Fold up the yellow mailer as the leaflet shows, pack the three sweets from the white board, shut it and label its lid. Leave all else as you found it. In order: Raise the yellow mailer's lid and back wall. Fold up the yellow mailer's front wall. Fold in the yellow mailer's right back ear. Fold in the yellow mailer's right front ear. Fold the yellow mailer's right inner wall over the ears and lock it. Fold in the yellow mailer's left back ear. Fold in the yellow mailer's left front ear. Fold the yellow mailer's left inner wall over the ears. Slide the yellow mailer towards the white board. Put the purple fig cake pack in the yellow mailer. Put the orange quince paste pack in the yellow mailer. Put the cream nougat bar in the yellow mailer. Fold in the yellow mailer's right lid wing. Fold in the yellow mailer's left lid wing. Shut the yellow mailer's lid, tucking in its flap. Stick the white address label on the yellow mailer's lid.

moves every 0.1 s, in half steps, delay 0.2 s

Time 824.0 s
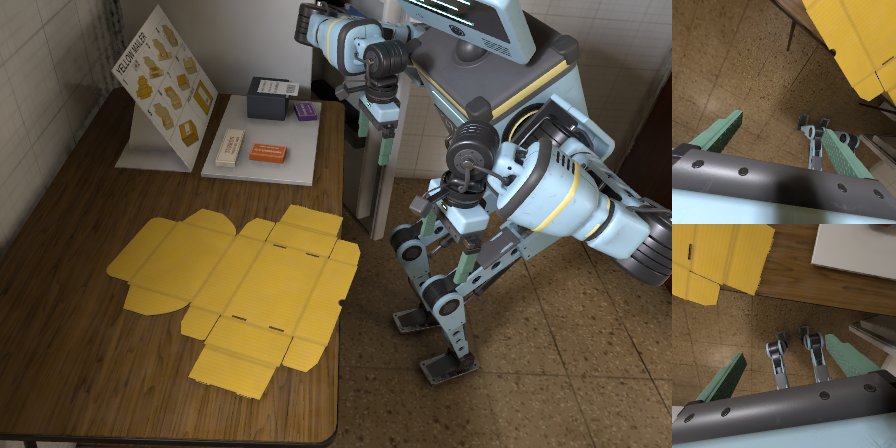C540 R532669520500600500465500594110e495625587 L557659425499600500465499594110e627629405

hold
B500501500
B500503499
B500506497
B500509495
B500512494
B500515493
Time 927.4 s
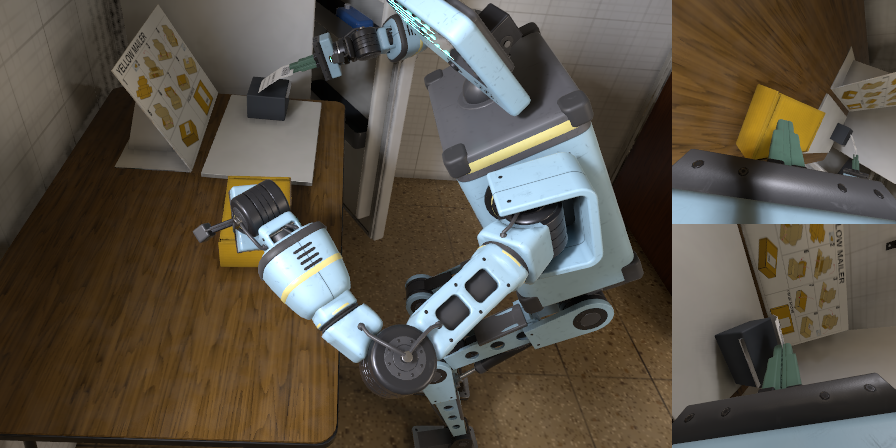C540 R478665607408539496461408501000e602638635 L465673452472573562479432571000e533662371

R474494383500498490500
R474494383501498492500e388504487
R475494382501496492500
R479494387500496490500
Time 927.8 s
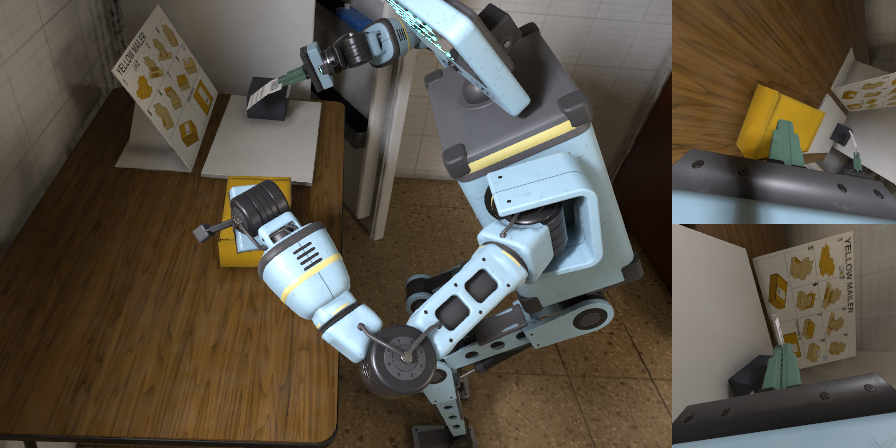C540 R472664581411546495454411500000e583640635 L465673452472573562479432571000e533662371

R485500382500498490500
R492502381499498496500e389498447
R502506381500496503500e399500440
R511508384499496508500e408510435 L498500514497500500500
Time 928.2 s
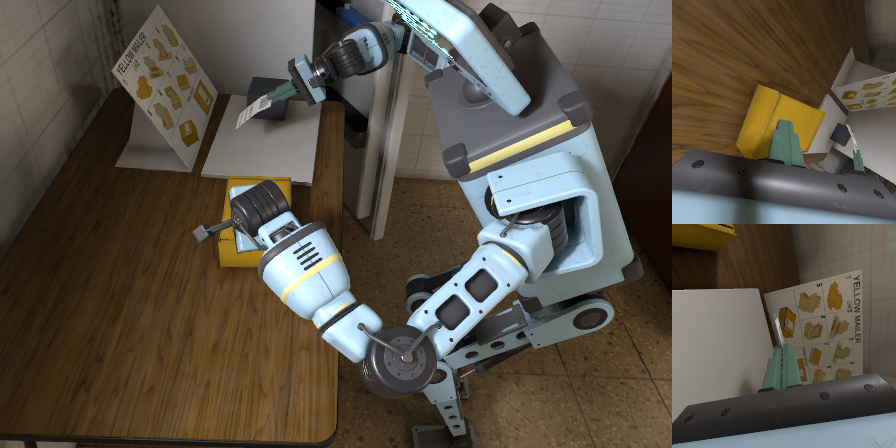C540 R468663556415552494448414499000e558640628 L465673452472573562479432571000e533662371

R519512385500498510500e409518427 L494500543491500495500
R525514386499498511500e414520420 L488500568485500491500
R529516385499496511500e418522409 L487502580484500490500
R529516385499496511500e423524400 L487502577484500492500
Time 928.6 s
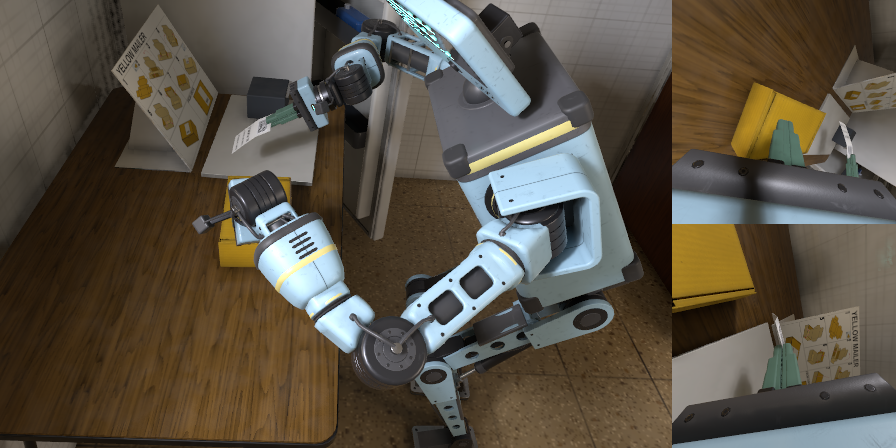C540 R471665531412547492453412498000e537642614 L464673458474577559477436573000e530661374

R529516388499496511500e433526393 L490502574484500492500
R529516385500496513500e440526382 L488502576484498492500
R529516388500496510500e451524380 L488502576485498491500
R524514407499498508500e466518399 L490500561487500493500
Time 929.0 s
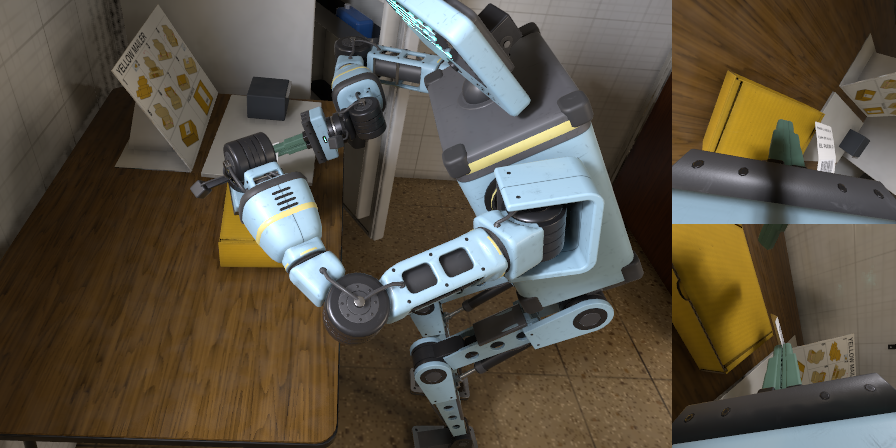C540 R477668507409539489461408498000e520647593 L461674474480585549473447580000e518657390

R513506452 L495500532
R503502488
R500500500
hold
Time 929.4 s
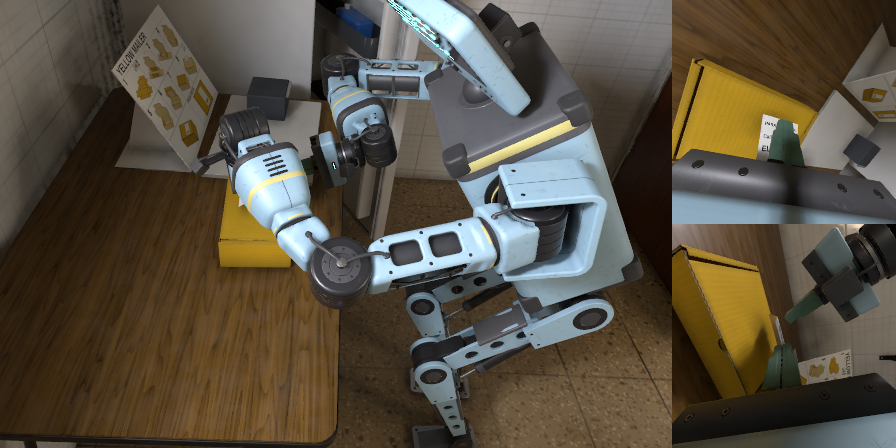C540 R481670491407534488466406498000e513651573 L459674484483589542471454584000e512652404

R498508501501500502500
R498524501501500507500
R498538501500500510500 L501506504499500498500
R498540501499500511500 L502520516493500495500
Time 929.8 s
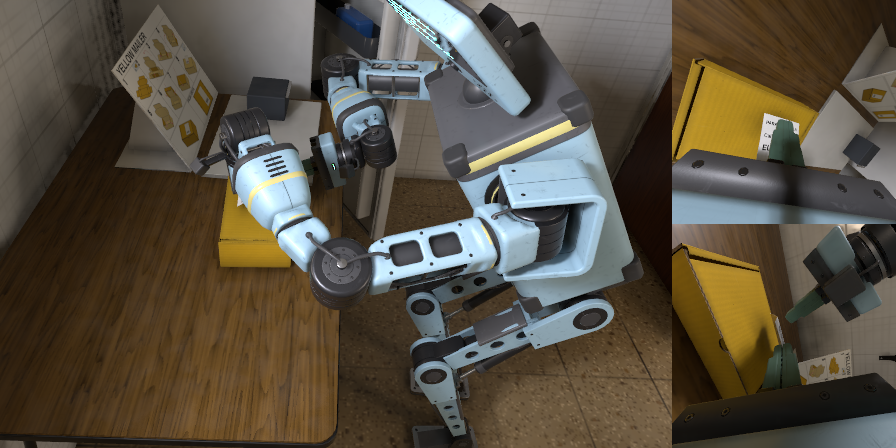C540 R481672491406533488467406498000e513651573 L459674484483589543471454584000e512653404

R498540501499500511500 L503532526489500493500
R498542501499498511500 L502534532489502493500
R500534500499498508500 L503534526491502495500
R500518500 L502534519492502496500
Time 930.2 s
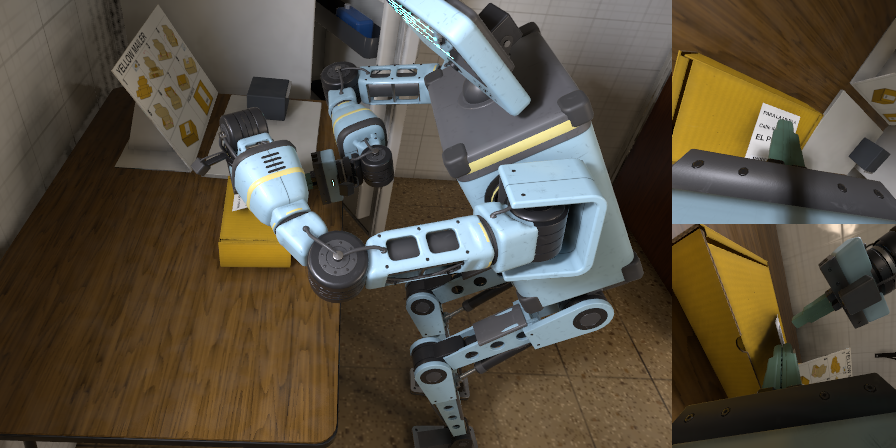C540 R481680491404525488475403498000e514657573 L460679488486591538469459586000e511653408

L500534510
L501532504497500500500
L500524500
L500516500
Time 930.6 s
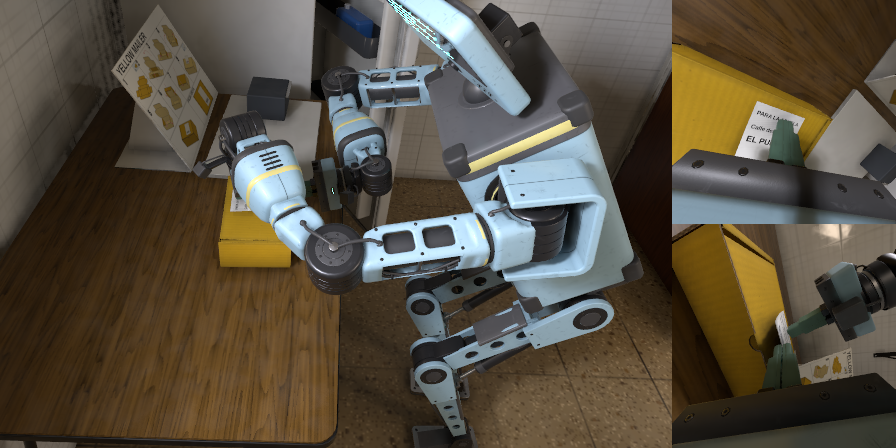C540 R481684491403522487478403498000e515660573 L460686492489593534469464588000e510654414

hold
hold
R503496500500500500514
R506492501
R522490503e496492495
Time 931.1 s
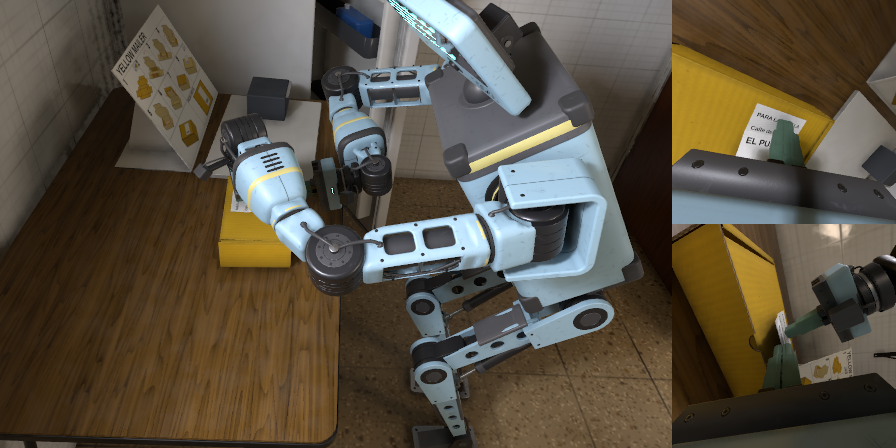C540 R481684491403522487478403498000e515660573 L460686492488593534469464588000e510655414

R536490507 L502512499
R534484511501500492500 L511498501
R524474514502502483500 L525484503e502490486
R515458522505502471500 L541486503
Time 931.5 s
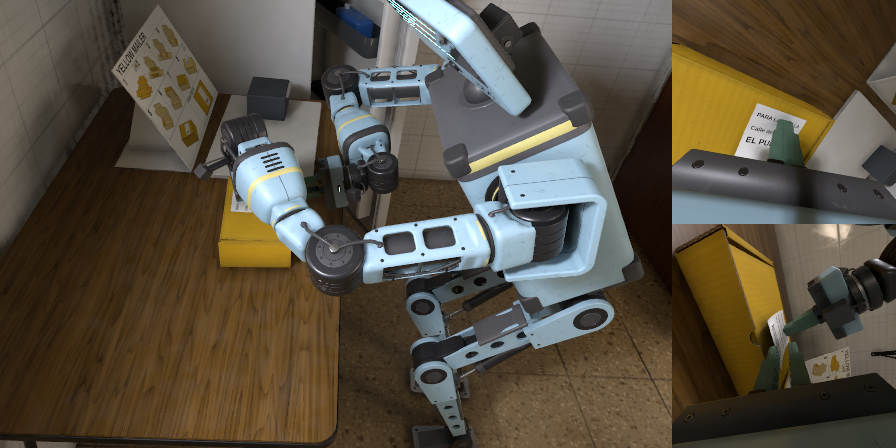C540 R485682492403522487478403498014e514659572 L460686492488593534469464588000e510655414

R511446530506500457500 L545496502
R513440536509500450500 L532514502
R517440535507500448500e501444527 L514522502
R520444535507500448500e503426526 L506518501
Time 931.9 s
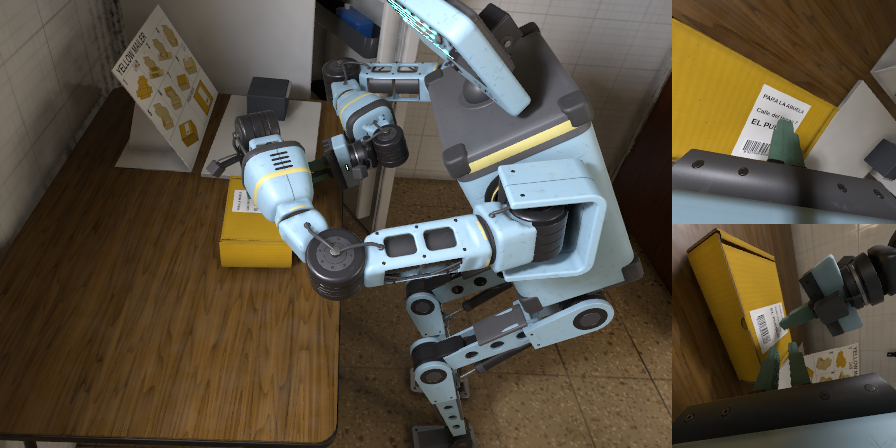C540 R489674497410543488458410495014e514654577 L467685492489594533469465588000e510655411

R519446534507500451500e507416528 L504508499
R512466521505500468500e506442518 L513496500
R505488506 L525484503
L537486504
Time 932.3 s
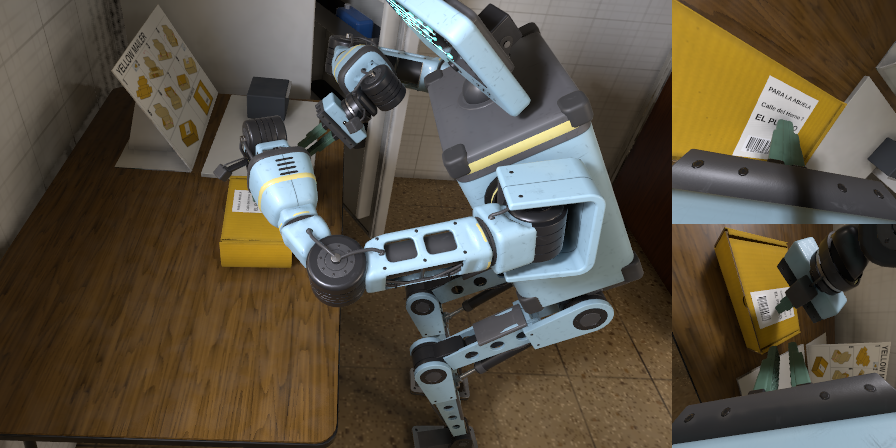C540 R493661504432573492428431491014e515639583 L469687493488593534469464588000e511657409

L541498503
L531516501
L516524500
hold
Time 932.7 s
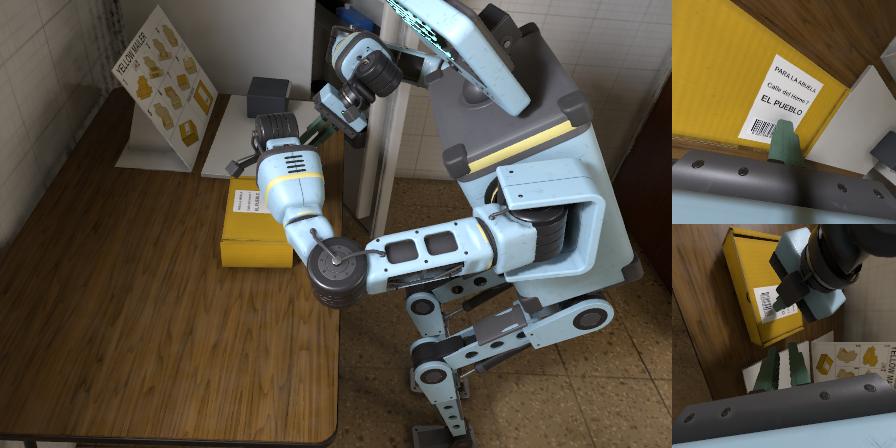C540 R494659505436576492424435490014e515636583 L476685493489594533469465588000e511657408

L501510502
hold
hold
R498500501500500500540 L503482490502500499540
R498500501500500500540 L506454475502500499540
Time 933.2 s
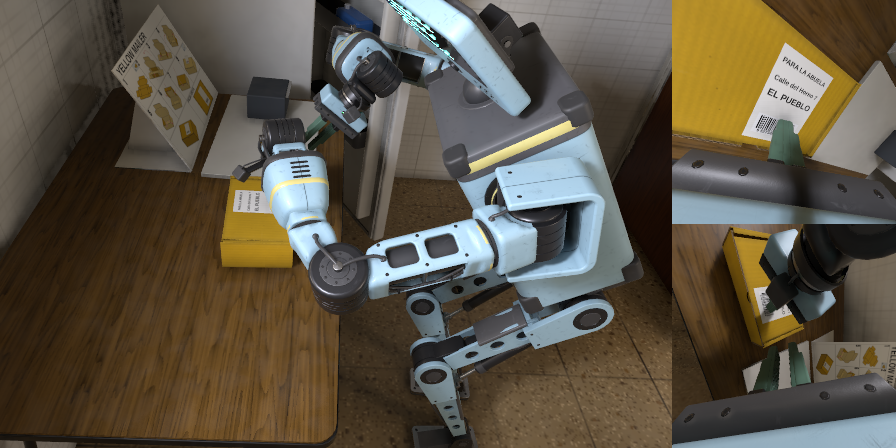C540 R494659505436576492424435490014e515636583 L478687493488593534469464588000e512659407

R500500500500500500540 L506442444502500503540e509470450
R502500499500500500529 L511444417504500505539
L513446398505500503500
L515446394507500505500
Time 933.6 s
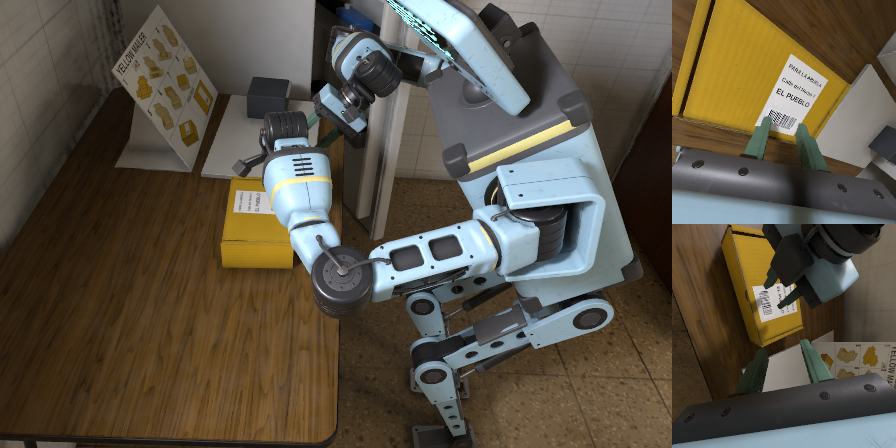C540 R493659505436576492424435490053e515636584 L480678485487593535470463588042e513655402

L515444391507498505500
L517442390507498505500
L517444390504500505500e558476416
L513448398504500505500e558476426
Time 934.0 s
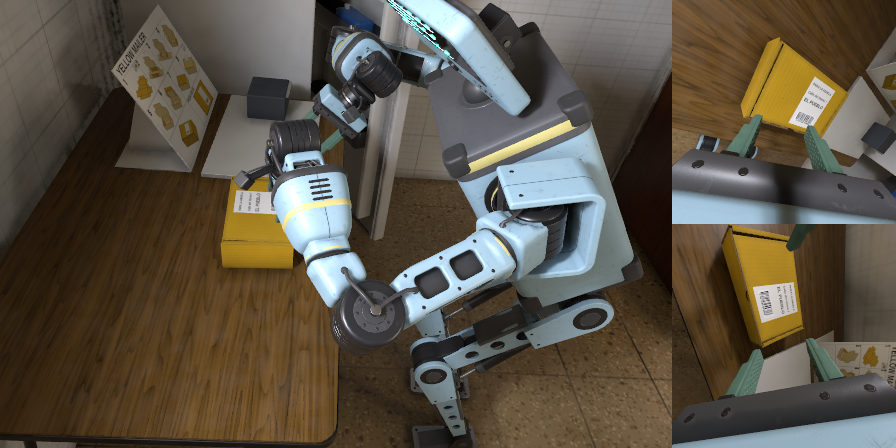C540 R494660505436576492424435490060e515636584 L483666462483591539470458586059e521652382

L509466437
L503490478
hold
L498502501500500500500
